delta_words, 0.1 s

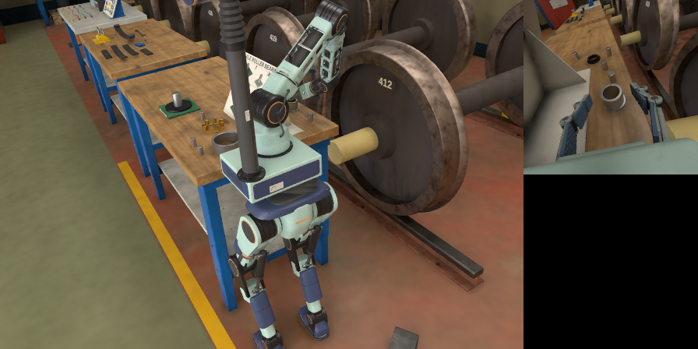R 85 798 1856, -43 49 76, 87 -1 50, 86. Base. Camera 1730, -5 55 84, 100 9 0

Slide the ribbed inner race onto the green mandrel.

R left 3 down 5 away 3 B500500500
